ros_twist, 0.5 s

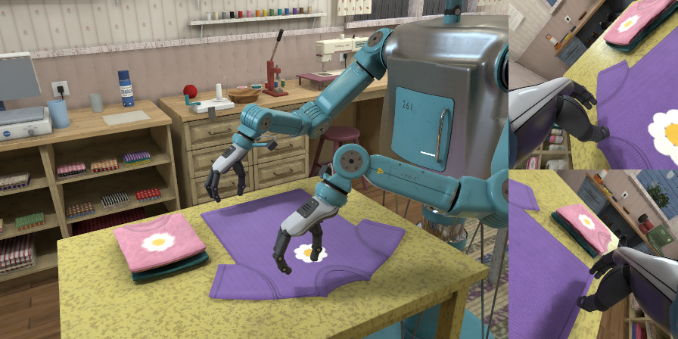R 615 -184 58, -1 0 -100, 100 5 -1, 51, tips 15 14 124, 21 80 125, 4 80 125. L 592 181 63, 0 0 -100, -100 -5 0, 52, tips 15 -14 124, 21 -80 125, 4 -80 125. Base. Camera 921 782 547, -34 -86 -38, -92 39 -5

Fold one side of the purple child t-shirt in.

right_twist: {linear: {x: 0.012, y: 0.000, z: -0.050}, angular: {x: 0.00, y: 0.00, z: 0.00}}
right_gripper: {position: 0.052}
right_thumb: {thumb_x: 0.000, thumb_y: 0.000, thumb_z: 0.000}
right_index: {index_x: 0.000, index_y: 0.000, index_z: 0.000}
right_middle: {middle_x: 0.000, middle_y: 0.000, middle_z: 0.000}
left_twist: {linear: {x: 0.024, y: 0.002, z: -0.059}, angular: {x: 0.00, y: 0.00, z: 0.00}}
left_gripper: {position: 0.052}
left_thumb: {thumb_x: 0.000, thumb_y: 0.000, thumb_z: 0.000}
left_index: {index_x: 0.000, index_y: 0.000, index_z: 0.000}
left_middle: {middle_x: 0.000, middle_y: 0.000, middle_z: 0.000}
cmd_vel: {linear: {x: 0.000, y: 0.000}, angular: {z: 0.000}}
